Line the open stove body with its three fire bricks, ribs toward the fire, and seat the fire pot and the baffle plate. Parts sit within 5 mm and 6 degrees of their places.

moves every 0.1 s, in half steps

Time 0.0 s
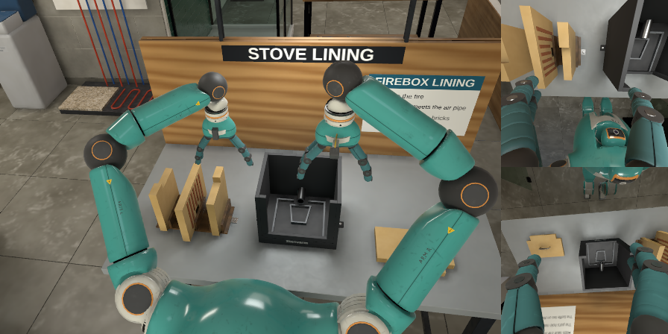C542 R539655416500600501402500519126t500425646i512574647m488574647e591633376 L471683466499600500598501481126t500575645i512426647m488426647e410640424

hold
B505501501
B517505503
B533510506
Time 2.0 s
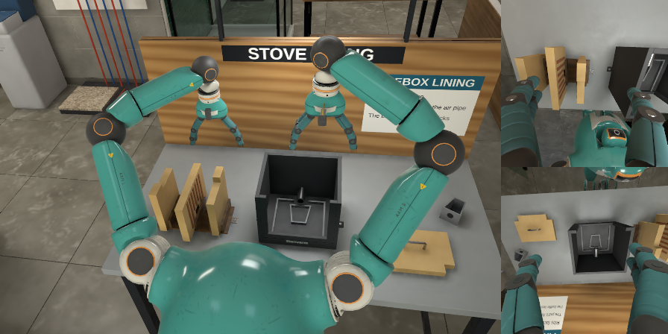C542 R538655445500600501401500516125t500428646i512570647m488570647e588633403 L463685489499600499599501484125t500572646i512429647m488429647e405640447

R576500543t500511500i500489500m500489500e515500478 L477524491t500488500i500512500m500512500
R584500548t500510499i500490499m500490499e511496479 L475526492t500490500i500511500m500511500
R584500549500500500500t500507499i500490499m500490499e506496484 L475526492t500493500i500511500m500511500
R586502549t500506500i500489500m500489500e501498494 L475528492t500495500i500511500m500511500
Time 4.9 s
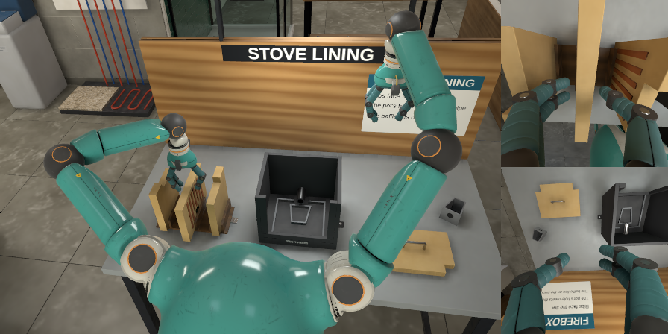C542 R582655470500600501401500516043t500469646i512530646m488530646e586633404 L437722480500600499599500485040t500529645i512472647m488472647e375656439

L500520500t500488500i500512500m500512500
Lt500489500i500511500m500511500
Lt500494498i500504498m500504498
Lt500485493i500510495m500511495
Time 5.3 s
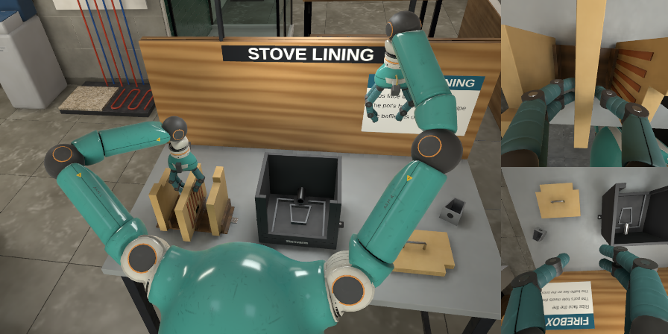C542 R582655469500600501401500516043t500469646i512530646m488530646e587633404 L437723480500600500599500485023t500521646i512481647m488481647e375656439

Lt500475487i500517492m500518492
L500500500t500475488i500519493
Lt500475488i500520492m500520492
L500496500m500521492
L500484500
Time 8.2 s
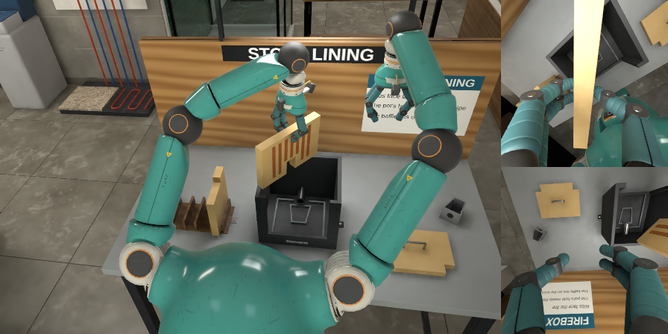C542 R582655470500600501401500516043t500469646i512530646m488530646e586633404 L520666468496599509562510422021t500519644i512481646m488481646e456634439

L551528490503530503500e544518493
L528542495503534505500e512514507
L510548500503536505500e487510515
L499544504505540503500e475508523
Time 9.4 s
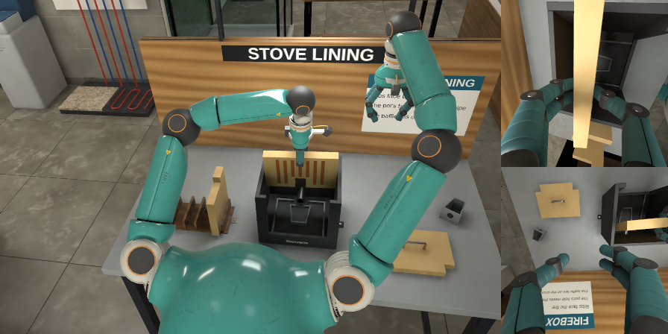C542 R582655470500600501401500516043t500469646i512530646m488530646e586633404 L526692472503597523486524404021t500519644i512481646m488481646e450642450

L504566524510504500500
L502554518508500498500
L501534512e499506506
L501512506
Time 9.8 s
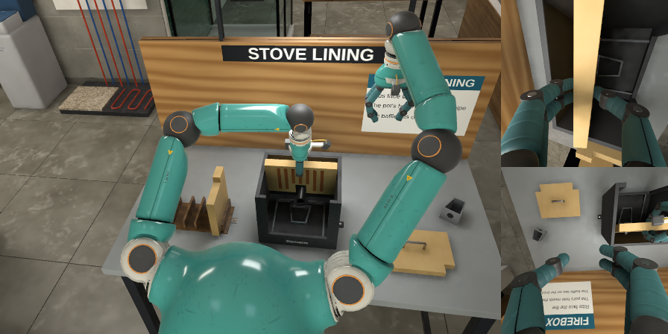C542 R582655470500600501401500516043t500469646i512530646m488530646e586633404 L527704477504596528485529405021t500519644i512481646m488481646e449646453

L500502500502500500500
L500498498
hold
hold
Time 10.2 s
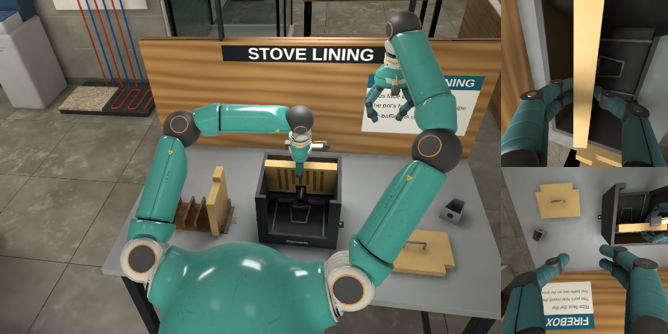C542 R582655470500600501401500516043t500469646i512530646m488530646e587632404 L527705477504596529485529406021t500519644i512481646m488481646e449646453

hold
hold
L500494498
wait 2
Lt500476489m500522491
hold
L500500500
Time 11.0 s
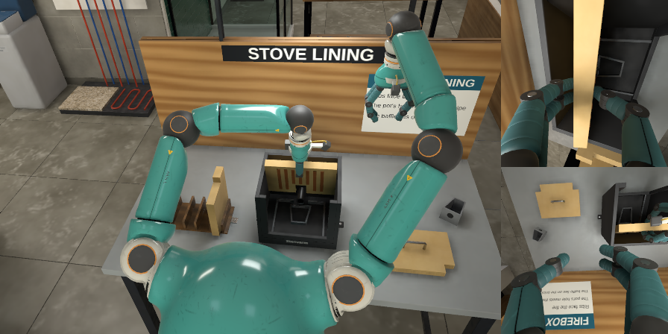C542 R582655470500600501401500516043t500469646i512530646m488530646e587632404 L527705477504596529485529406021t500519645i512481646m488481646e449646453

L501506504
L502516508
L505524513502498501500
L505530513
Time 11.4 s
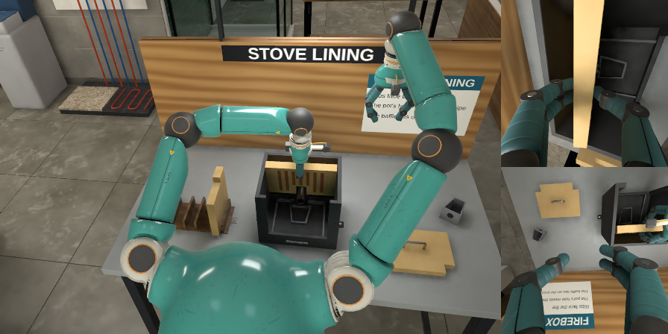C542 R582655470500600501401500516043t500469646i512530646m488530646e587632404 L527708479504596529485530406021t500519645i512481646m488481646e450648454

L503532512500500502500
L501530506
L500528502
L500522498
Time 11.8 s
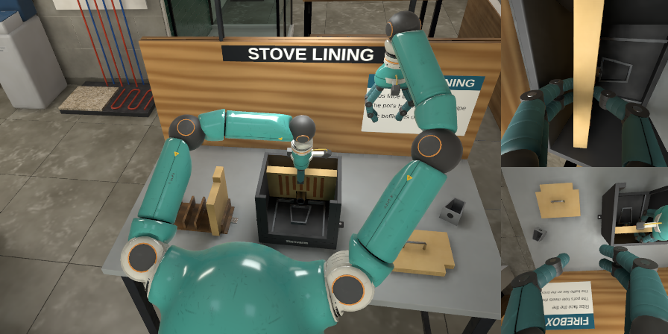C542 R582655470500600501401500516043t500469646i512530646m488530646e587632404 L528716480503596529485529406021t500519645i512481646m488481646e452651456

L500516498
L500508498
L500502500
hold
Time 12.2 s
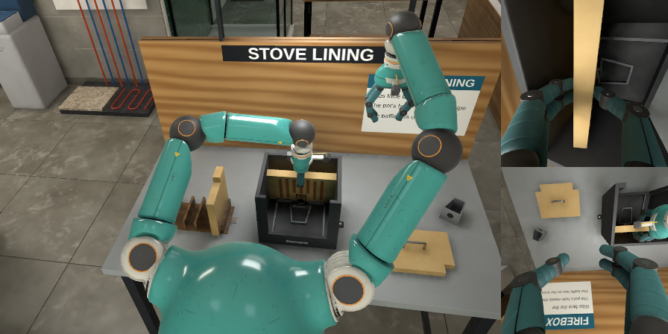C542 R582655469500600501401500516043t500469646i512530646m488530646e587632404 L528718480503596529485529406021t500519644i512481646m488481646e452652456

hold
hold
L500500502504500499500t500487495i500510497m500511496
L500498502508500498500t500501500i500501500m500501500
L501496504514500497500t500502500i500499500m500499500
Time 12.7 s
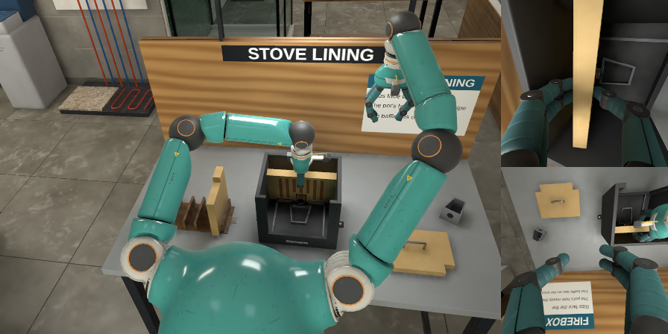C542 R582655470500600501401500516043t500469646i512530646m488530646e587632404 L528718480504594533485533407023t500521645i512480646m488480647e452652456

L500494508520500497500i500498500m500498500
L500492510524500496500
L502490510523500494500
L502490508523500494500i500500499e500478484
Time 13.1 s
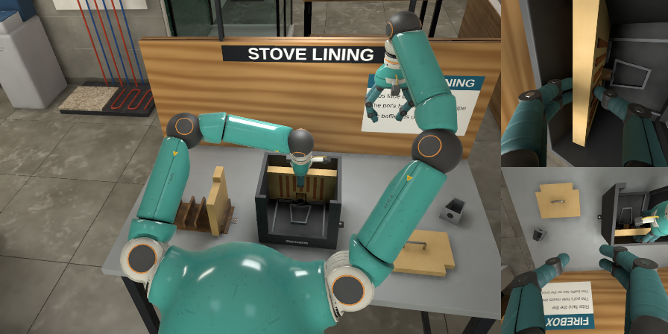C542 R582655469500600501401500516043t500469646i512530646m488530646e587633404 L528716483507588548486548413027t500523645i512479646m488479647e451648454

L500490508521500495500m500501499e502478483
L500492508518500498500i500500499
L500492508512500497500t500497499
L502494508506500499500
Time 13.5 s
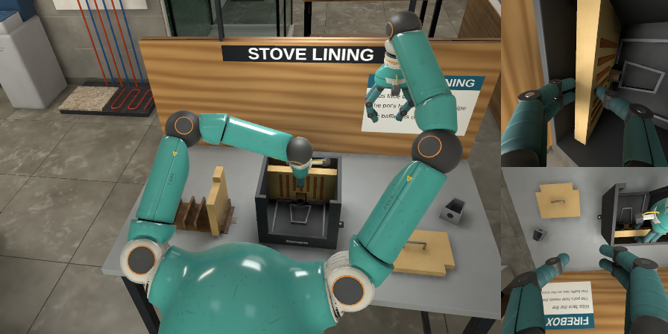C542 R582655469500600501401500516043t500469646i512530646m488530646e586633404 L528715484509582557487558419028t500525645i512480645m488480646e451645451

Lt500494498i500499500
Lm500499500
Lt500493498
Lt500493498
L499498506504500499500t500492498i500498501m500498500
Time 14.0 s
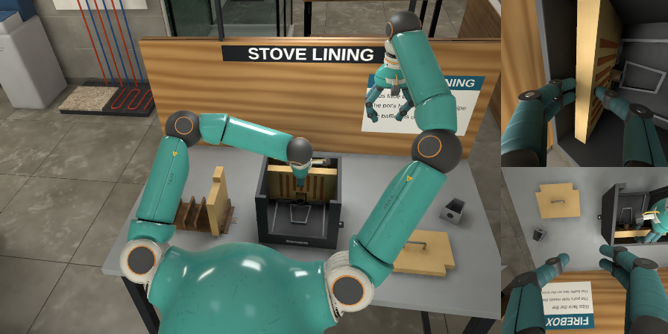C542 R582655469500600501401500516043t500469646i512530646m488530646e586633404 L528715484509581558487559420027t500524645i512480645m488480646e451645451

L499498506506500499500t500496499m500501500
L500498508510500498500t500492498i500505499m500506498
L500500508512500499500t500499500i500501500m500503500
L499500506516498498500t500498500i500501500m500502500
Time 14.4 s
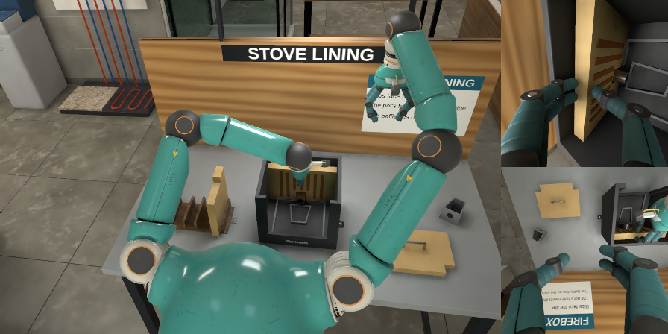C542 R582655469500600501401500516043t500469646i512530646m488530646e587633404 L528714485511575565488566425019t500519644i512483645m488483646e452643450

L499498504518498498500t500496500i500502500m500504500
L501498504518500498500i500502500
L500500502516500498500t500502501i500497501m500497501
L500500502510500498500t500503502
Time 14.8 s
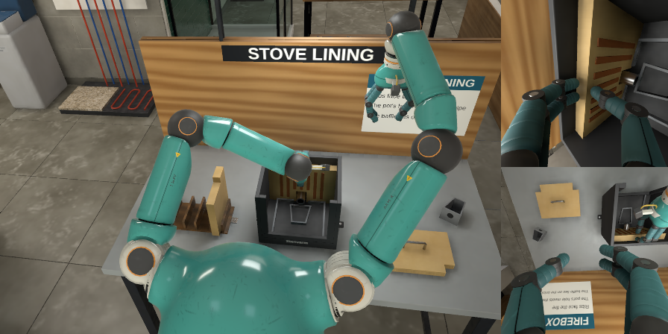C542 R582655469500600501401500516043t500469646i512530646m488530646e587633404 L528713485512566574490575434017t500518644i512483646m488484646e454642448

L501500504504500499500t500504502
hold
L500500502
Lm500499500
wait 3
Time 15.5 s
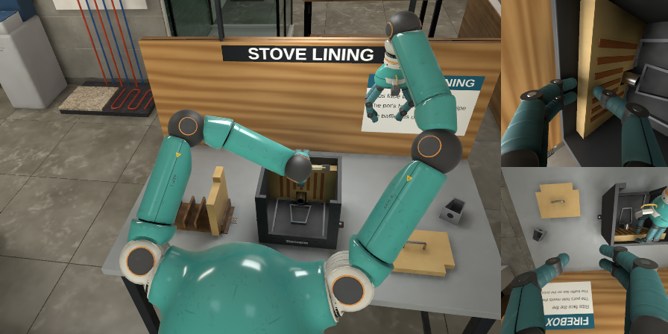C542 R582655469500600501401500516043t500469646i512530646m488530646e587633404 L529713486512566574490575435023t500521646i512481646m488481646e454642448

L500492500494500501500t500499500
L499480496488500501500
L496462493480500503500
R494502499 L489450488472500505500t500504499i500495500m500496500
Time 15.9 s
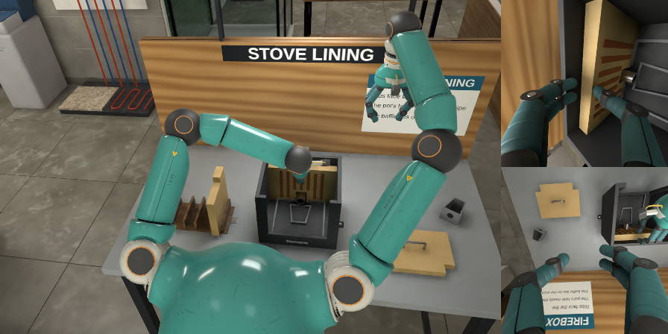C542 R582655470500600501401500516043t500469646i512530646m488530646e587633404 L528709485511572568489569429022t500521646i512481646m488481646e451641448

R462514503e505506503 L470450487472500505500t500510499i500489500m500489500
R427528505e508512508 L448460488478502503500
R407538506e503510514 L424472492484502502500
R402540505e493502514 L405478492488500501500
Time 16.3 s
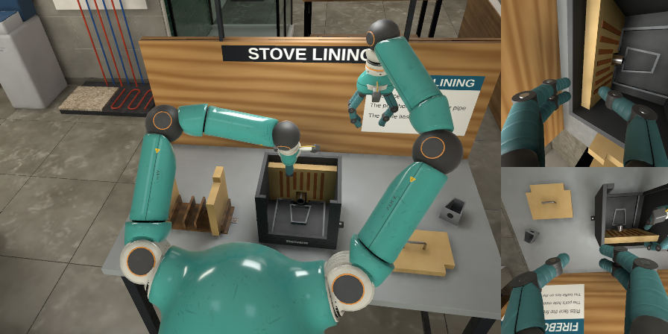C542 R569660471500600501401500516043t500469646i512530646m488530646e587634405 L518700482509583555487556418041t500530645i512471646m488471646e438638449

R400540504e488502519 L399482492488500503500
R400542504e484504527 L397484492486500503500
R402542505 L396488495484498504500
R402544505 L396490495484498504500e402510487
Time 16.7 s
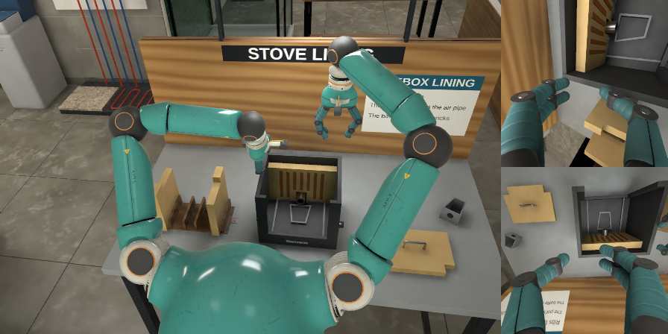C542 R547669471500600501401500516043t500469646i512530646m488530646e584634410 L496697480508588547486548413043t500531645i512470646m488470646e416638448

R400542504e468506539 L396490495483500504500e405514482
R402540503e463506542 L398492494480500503500e408520479
R402542505500500500500 L396494495480500503500e410526479
R402542505e453510544 L396494497481500505500e418528475
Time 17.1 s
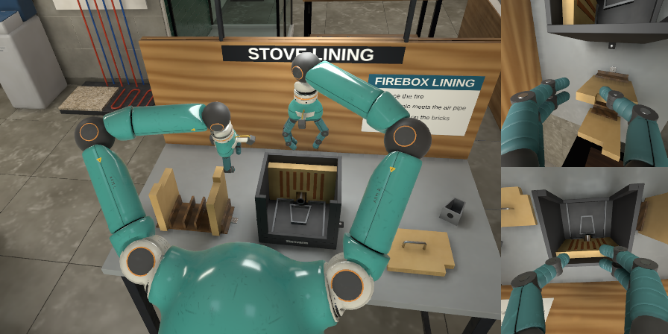C542 R526678472501600501401500516043t500469646i512530646m488530646e575635418 L473695478507594535485535408043t500531645i512470646m488470646e395642444

R401542506 L396494495481500505500e425528471
R403542507 L398494496481498505500e429530470
R401538506 L396492497481498505500e434530467
R400542504 L396494495481500505500
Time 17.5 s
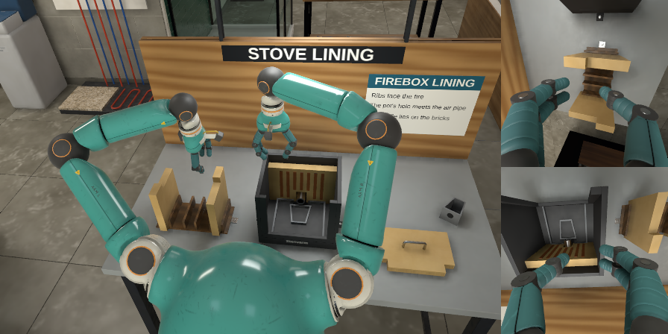C542 R504687474500600500401500516043t500469646i512530646m488530646e562637426 L451694477504598521485521403043t500531645i512470646m488470646e380648437

R402544503 L398494494483500504500
R402540505 L398492496484500504500
R402542505e415516525 L396496497484500504500
R401542506e414520519 L396498497486500503500
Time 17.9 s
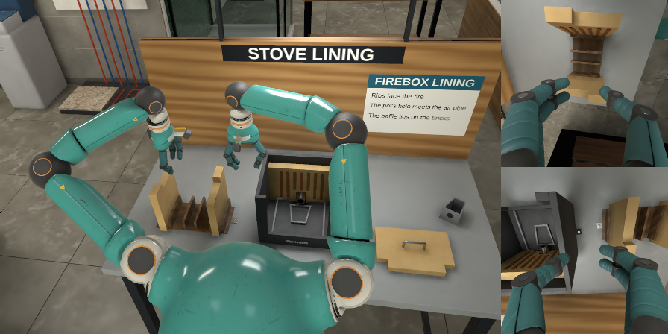C542 R483697475500600500401500516043t500469646i512530646m488530646e545641433 L428692476502600509484509402043t500531645i512470646m488470646e368656430

R401542506e414528517 L398500494488500503500
R404544505e413534515 L404500495488500503500
R421544507e425534512 L425498498
R445542509500498502500e447532511 L452500499497500503500
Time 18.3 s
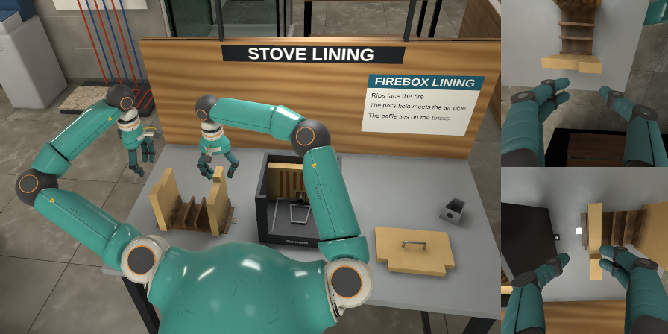C542 R463706476501600500401501516043t500469646i512530646m488530646e527647436 L408692474501600501484501401043t500531645i512470646m488470646e361662423

R473528507e473520507 L477500499
R492510502 L494500499
hold
hold
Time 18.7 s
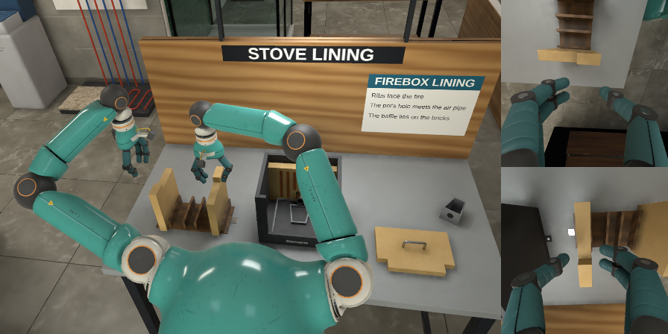C542 R459710476500600500401500515043t500469646i512530646m488530646e523650437 L405692474500600500484500401043t500531645i512470646m488470646e360663422

hold
R500500502
L500500502
L500502502
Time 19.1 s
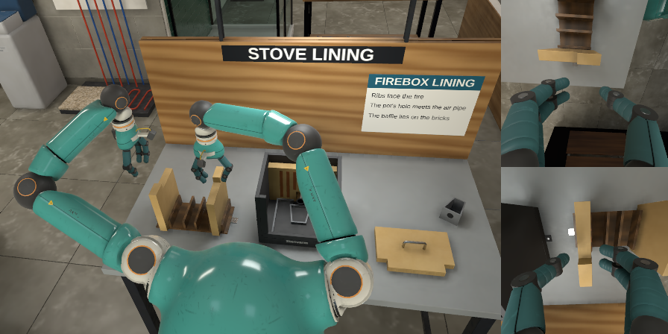C542 R459710477500600500401500515043t500469646i512530646m488530646e523650437 L405692474500600500484500401043t500531645i512470646m488470646e360663422

L500502502
hold
hold
R500508500
R500518500
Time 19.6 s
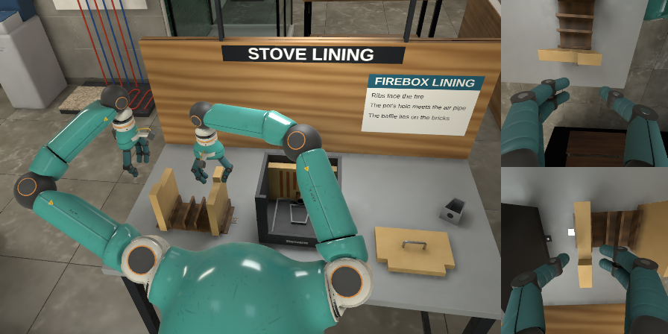C542 R459711477500600500401500515043t500469646i512530646m488530646e523650437 L405693475500600500484500401043t500531645i512470646m488470646e360663422

R500530500
R500536500
R500538500
R500536500500502500500t500504500i500496500m500496500
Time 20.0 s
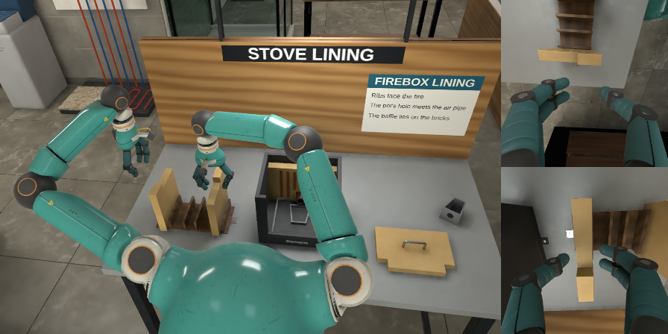C542 R459718477500600500401500515043t500469646i512529646m488529646e524653439 L405693475500600500484500401043t500531645i512470646m488470646e360663422

R500526500t500512500i500489500m500489500e499504502
R500516500500500500500t500512500i500489500m500489500
R500508498t500511500i500489500m500489500
Rt500506498i500496499m500496499
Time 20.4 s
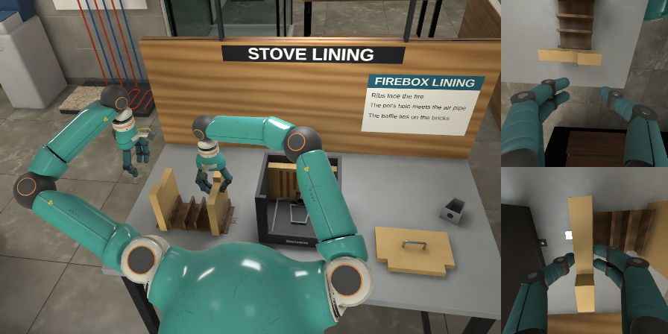C542 R459721476500600500401500516023t500480646i512520647m488520647e524654440 L405693475500600500484500401043t500531645i512470646m488470646e360663422

Rt500515493i500489496m500489496
Rt500524487i500482492m500482492
Rt500525487i500481492m500481492
Rt500526488i500479492m500480492
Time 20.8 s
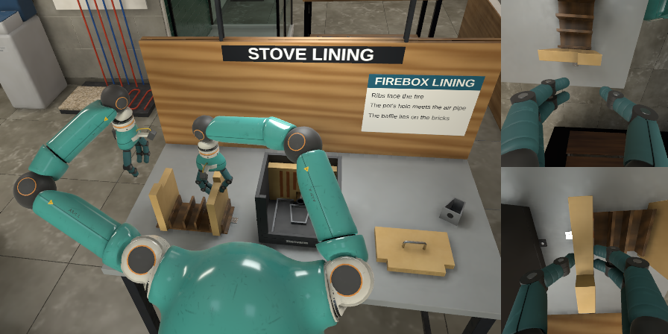C542 R459722476500600500401500516021t500481644i512519646m488519646e524654440 L405693475500600500484500401043t500531645i512470646m488470646e360663422

R500496500
R500484500
R500468500
R500440500
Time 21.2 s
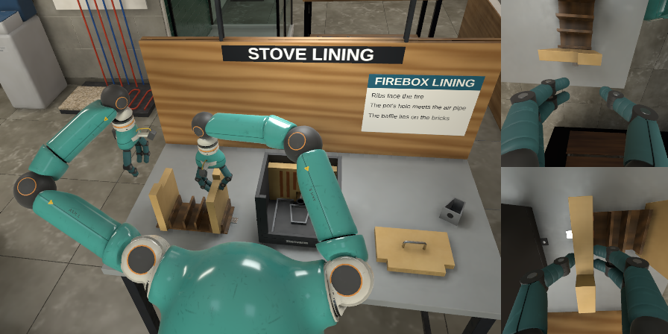C542 R459717476500600500401500516021t500481645i512519646m488519646e524653439 L405693475500600500484500401043t500531645i512470646m488470646e360663422

R500416500e491472480
R502404500e488470476
R503404497e485474479
R508404498500504500500e487476479
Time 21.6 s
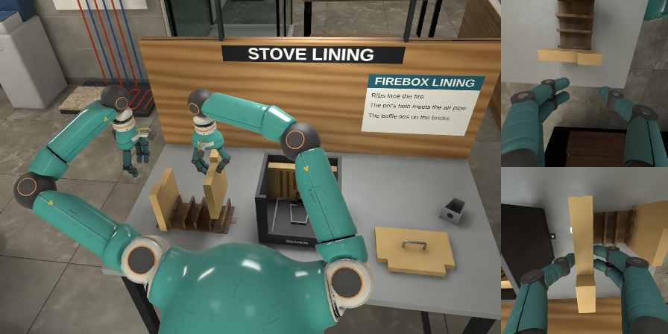C542 R460698476500600500401500516021t500481645i512519646m488519646e522647435 L405692475500600500484500401043t500531645i512470646m488470646e360663422

R510404500500512500500e484476475
R515414501500524500500e483482480
R517420502500536502500e487482479
R521430503499548502500e490488486
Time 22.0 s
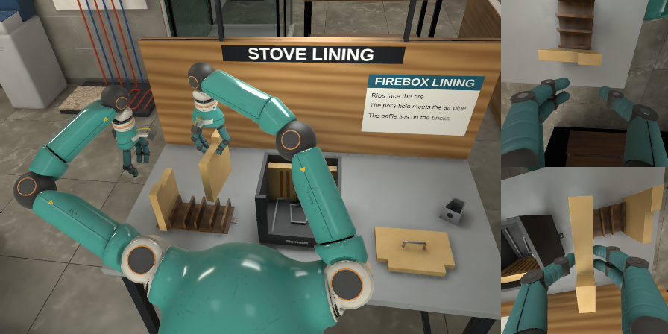C542 R463680477498600501407498537021t500481645i512519646m488519646e519643430 L405693475500600500484500401043t500531645i512470646m488470646e360663422

R524438506499558502500e494496491
R526444506499564502500e498494490
R530450503499566502500e505488488
R536458497499566502500e530478489
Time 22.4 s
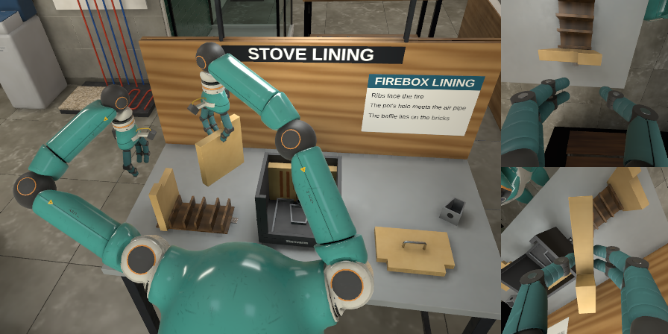C542 R469668478496600501434497575021t500481645i512519646m488519646e519641429 L405693475500600500484500401043t500531645i512470646m488470646e360663422

R545472491499566502500e557476496
R552484483497568503500e579474493
R558492478497568505500e593474492
R561498473497566505500e599478492
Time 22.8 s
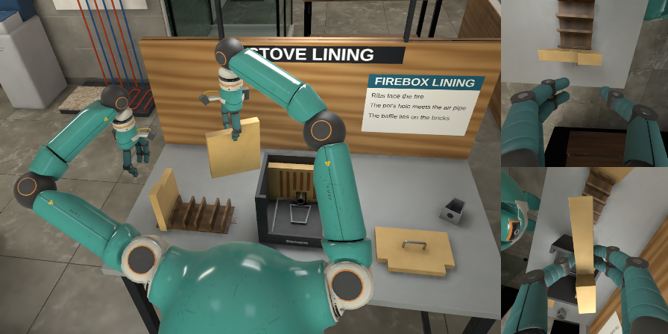C542 R480666474493600502478497598021t500481645i512519646m488519646e535635427 L405693475500600500484500401043t500531645i512470646m488470646e360663422

R563502470495566503500e596492495
R563502470495566503500
R563504472495566503500e584496483
R563502470495568503500e580498481
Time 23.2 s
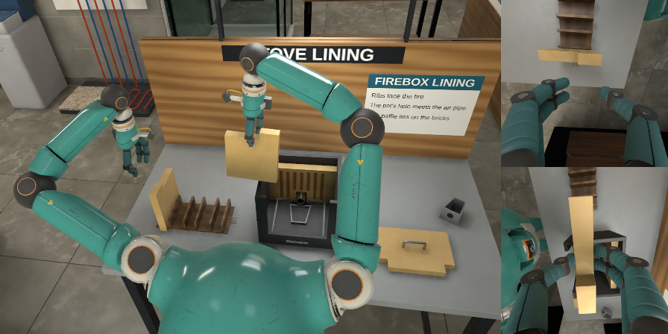C542 R494667468491600502527501596021t500481645i512519646m488519646e554633425 L405692475500600500484500401043t500531645i512470646m488470646e360663422

R563502472493568506500e578506481
R563502472493566506500e573508478
R563502472493566504500e571512479
R561502471491566504500e568512475
